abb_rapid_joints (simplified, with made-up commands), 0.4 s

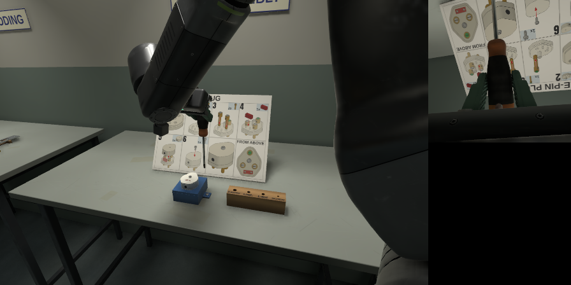R joints -62 30 104 -70 55 -57, 459 342 250, 78 -16 -60, 20 98 0, 33. Torso joints 500. Base. Camera -97 169 417, 89 23 -39, 24 -97 -3
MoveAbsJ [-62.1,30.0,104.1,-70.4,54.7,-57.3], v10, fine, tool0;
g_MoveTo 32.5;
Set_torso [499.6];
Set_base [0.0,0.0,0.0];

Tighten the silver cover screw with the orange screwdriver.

MoveAbsJ [-66.2,33.1,104.1,-76.0,53.5,-52.9], v150, fine, tool0;
g_MoveTo 22.6;
Set_base [-0.1,0.2,0.0];
